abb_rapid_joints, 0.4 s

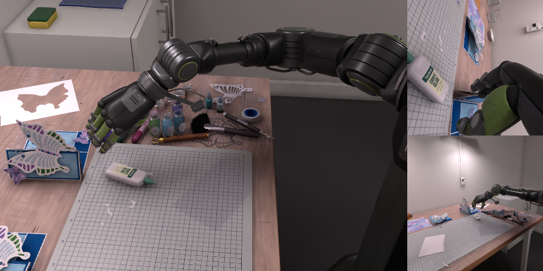R joints 135 116 54 108 -119 -50 -24, 456 -485 84, 23 -47 -85, 96 25 12, 47, tips 16 19 113, 25 81 114, 7 82 114, -11 83 112, -28 80 98. Torso joints 650. Camera 780 186 676, -50 -59 -63, -76 65 0
MoveAbsJ [135.2,116.5,54.4,107.9,-119.0,-50.2,-24.0], vmax, fine, tool0;
g_MoveTo 46.7;
Set_thumb [16.4,18.6,112.9];
Set_index [24.8,81.3,113.7];
Set_middle [6.5,81.8,114.2];
Set_ring [-11.4,82.5,111.5];
Set_little [-28.0,80.3,97.8];
Set_torso [650.4];

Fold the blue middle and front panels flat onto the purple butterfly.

MoveAbsJ [136.8,108.3,47.2,94.8,-95.3,-39.8,-54.2], vmax, fine, tool0;
g_MoveTo 47.5;
Set_thumb [16.2,17.3,113.2];
Set_index [24.8,82.0,114.6];
Set_middle [6.7,82.8,114.3];
Set_ring [-11.4,82.9,111.7];
Set_little [-28.5,82.9,96.8];
